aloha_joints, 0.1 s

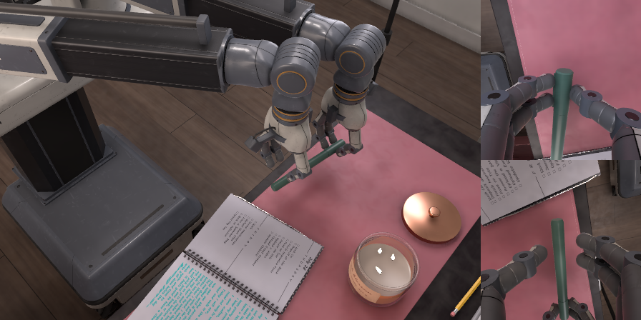R joints -29 96 247 0 -95 -141, 631 156 105, 0 0 -100, -98 17 0, 29, tips 0 -23 144, 12 24 146, -12 24 146. L joints 11 93 198 0 -93 161, 656 291 67, 0 0 -100, 99 -14 0, 14, tips 0 17 145, 12 -14 146, -12 -14 146. Torso joints 526. Camera 916 -257 796, -41 43 -80, 72 69 0
[0.197, 1.615, 0.198, 0.000, -1.618, 2.803, 0.11, 0.000, 0.017, 0.145, 0.012, -0.014, 0.146, -0.012, -0.014, 0.146, -0.511, 1.668, 0.247, -0.001, -1.663, -2.455, 0.23, 0.000, -0.023, 0.144, 0.012, 0.024, 0.146, -0.012, 0.024, 0.146, 0.526]

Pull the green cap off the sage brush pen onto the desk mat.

[0.197, 1.615, 0.198, 0.000, -1.618, 2.803, 0.00, 0.000, 0.001, 0.138, 0.012, 0.000, 0.141, -0.012, -0.003, 0.142, -0.517, 1.655, 0.250, -0.001, -1.650, -2.450, 0.15, 0.000, -0.019, 0.144, 0.012, 0.020, 0.145, -0.012, 0.020, 0.145, 0.526]
